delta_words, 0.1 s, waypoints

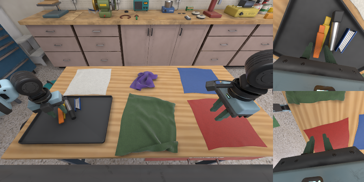R 307 359 201, 1 100 0, 1 0 100, 29. L -387 469 266, 0 100 0, 89 0 46, 39. Base. Head 0 49. Camera 1362, 0 75 66, 100 0 0

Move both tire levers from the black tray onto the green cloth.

R right 1 cw 1 L down 6 tipaway 0 B500500500
